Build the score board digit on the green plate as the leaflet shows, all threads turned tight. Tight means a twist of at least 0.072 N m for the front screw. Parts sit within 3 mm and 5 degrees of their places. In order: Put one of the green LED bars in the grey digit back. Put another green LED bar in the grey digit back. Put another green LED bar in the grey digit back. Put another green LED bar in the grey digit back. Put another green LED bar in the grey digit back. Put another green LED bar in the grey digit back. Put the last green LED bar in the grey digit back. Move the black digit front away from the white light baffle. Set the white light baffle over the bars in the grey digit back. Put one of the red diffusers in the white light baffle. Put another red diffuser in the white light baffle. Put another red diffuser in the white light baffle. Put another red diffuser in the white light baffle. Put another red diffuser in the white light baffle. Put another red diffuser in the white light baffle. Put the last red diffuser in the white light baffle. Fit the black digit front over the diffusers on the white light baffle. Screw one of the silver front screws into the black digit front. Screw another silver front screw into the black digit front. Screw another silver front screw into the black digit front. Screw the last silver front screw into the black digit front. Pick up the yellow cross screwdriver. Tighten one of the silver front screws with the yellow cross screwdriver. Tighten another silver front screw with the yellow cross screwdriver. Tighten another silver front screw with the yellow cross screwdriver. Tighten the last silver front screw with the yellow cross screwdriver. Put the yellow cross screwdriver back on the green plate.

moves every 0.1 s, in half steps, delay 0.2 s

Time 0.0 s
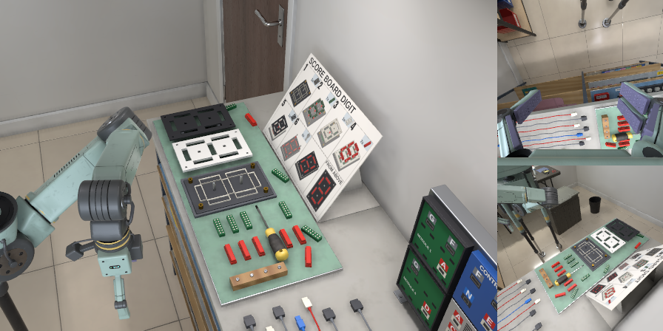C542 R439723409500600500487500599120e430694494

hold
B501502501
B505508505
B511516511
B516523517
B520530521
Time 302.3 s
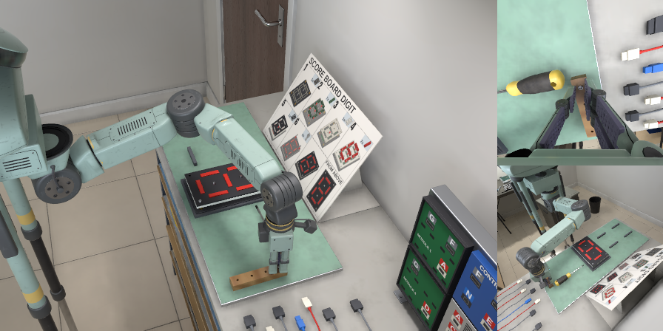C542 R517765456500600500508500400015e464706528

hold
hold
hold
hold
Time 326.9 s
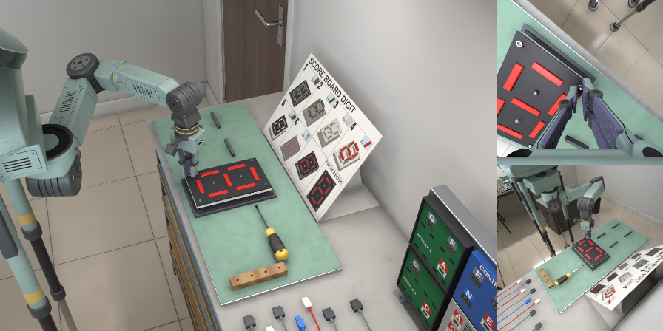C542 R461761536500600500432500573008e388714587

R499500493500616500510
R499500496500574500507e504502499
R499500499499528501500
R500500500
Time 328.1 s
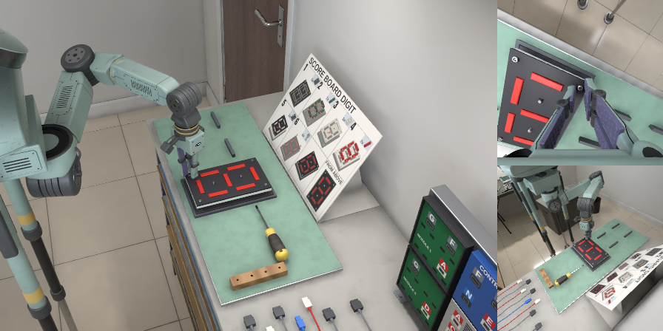C542 R461761536500600500416500554015e384704584

R494500500500376500500e487480496
R494500500500374500500e493494499
R493500499500374500500e494500500
R494500497500374500500e494498500
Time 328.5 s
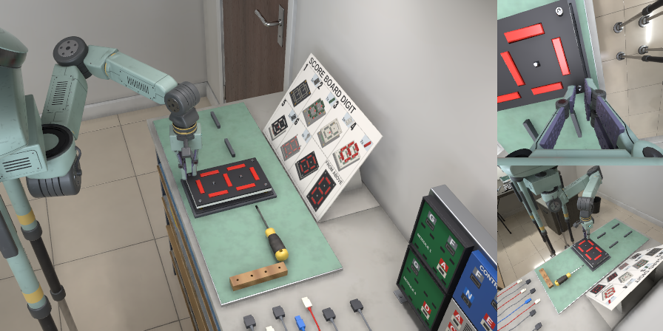C542 R459761536500600500405500470015e382699583

R496500496500376500500e496496499
R497500494500378500500e499496499
R499500493500376500500e501494499
R500500492500374500500e506494497
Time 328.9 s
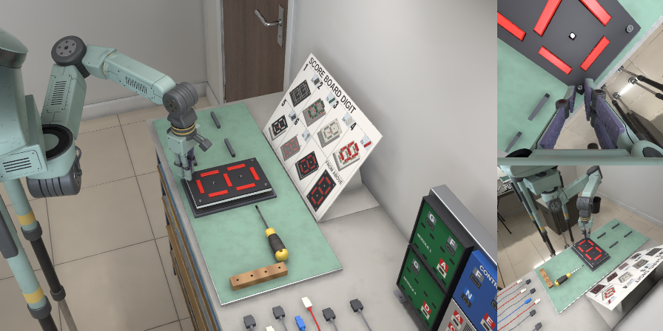C542 R458761535500600500464500407015e381698583

R501500493500376500500e504496499
R501500493500378500500e507512504
R503500494500378500500e506506503
R504500496500376500500e508504500
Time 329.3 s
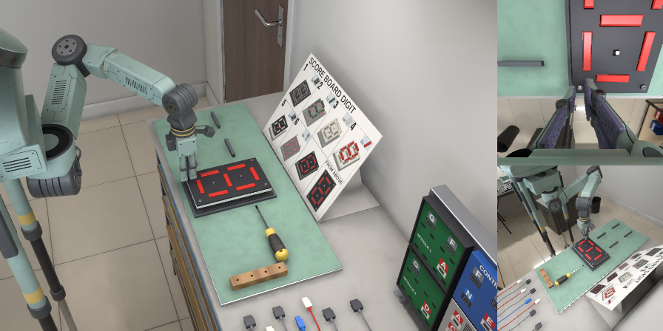C542 R458761534500600500551500414015e382698583

R506500497500382500500e507498499
R504500499500424500500e507504501
R501500499500468500500
hold
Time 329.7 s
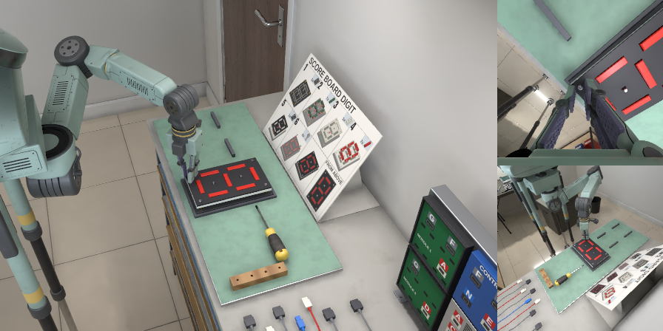C542 R459761533500600500596500473015e384699583

R500500500
R500500500500502500485
hold
R500502500
hold
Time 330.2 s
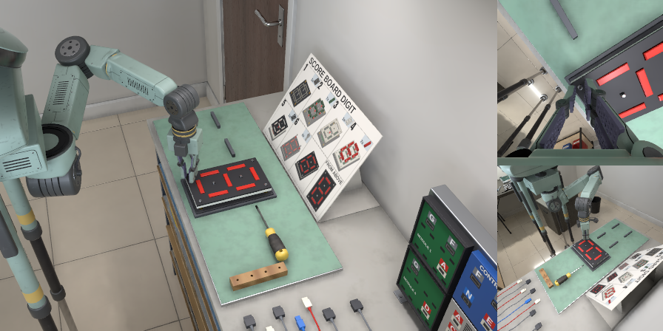C542 R459761533500600500597500475012e384699583

hold
hold
R499502501500508500500
R497502503500550500500
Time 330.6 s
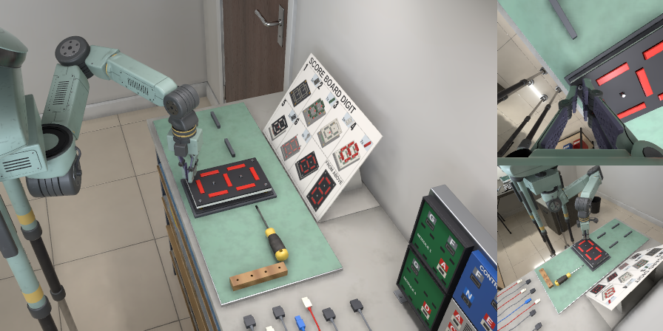C542 R459761533500600500597500475008e384699583

R494502503500594500500
R496502504500618500500
R496502507500624500500e507556513
R497502506500624500500e508554511
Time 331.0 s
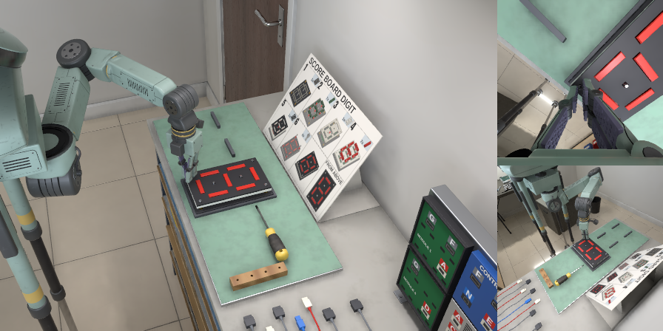C542 R459761533500600500576500435008e384705585

R499502507500626500500
R501502507500624500500e500514503
R501502507500626500500
R503502506500626500500e497498500
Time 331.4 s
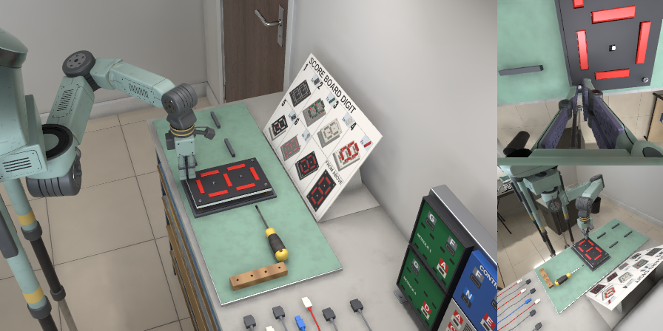C542 R458761534500600500498500400008e385714587

R504502504500626500500e501496499
R506500503500622500500e503498500
R507500501500622500500e506502500
R506500500500624500500e508506500
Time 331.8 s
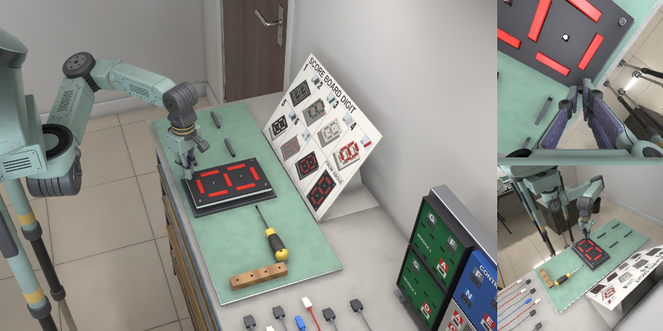C542 R459761536500600500420500440008e385714587

R507500499500624500500e503494500
R506500497500624500500
R506500494500626500500e510498499
R504500493500624500500e507496499
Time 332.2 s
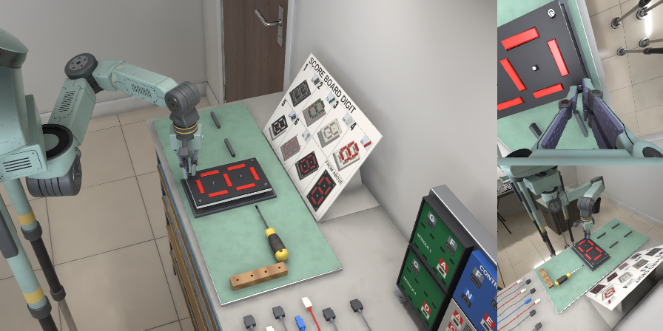C542 R460762536500600500403500525008e387714587

R504500493500626500500e511508500
R501500493500626500500e509498497
R499500493500616500510
R499500496500574500507e503502500
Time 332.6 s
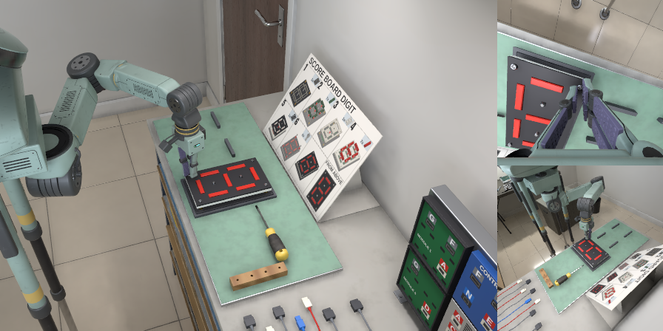C542 R461762535500600500460500591008e388714587

hold
R500500500
R500500500500492500500
R500500503500450500500
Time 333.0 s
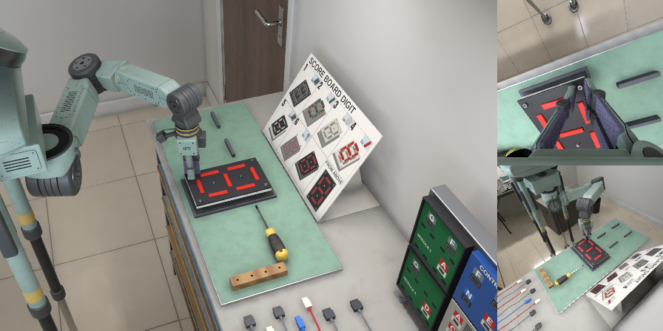C542 R461761534500600500503500600015e389714587

R499500504500404500500
R497500506500380500500
R497500506500376500500
R494500506500374500500
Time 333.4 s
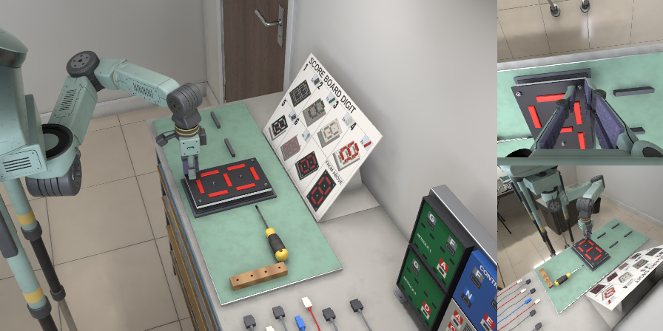C542 R461761535500600500459500591015e387709586

R493500504499376499500
R493500501499376499500
R494500500500376500500e489480494
R494500500500376500500e490486496
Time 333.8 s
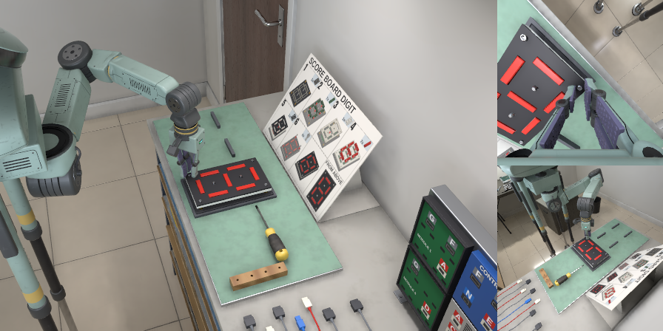C542 R460761536500600500403500524015e383700583

R496500499500376500500e494498500
R494500497500376500500e493492499
R494500494500374500500e499502501
R497500494500378500500e497490497
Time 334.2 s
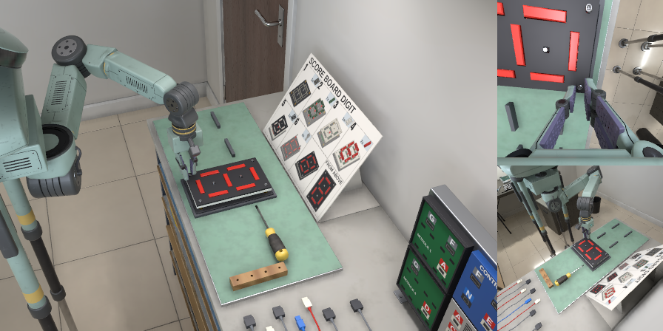C542 R459761536500600500421500439015e382698583

R499500493500374500500e503500500
R499500493500376500500e504504501
R501500493500376500500e504502501
R503500494500378500500e507504501
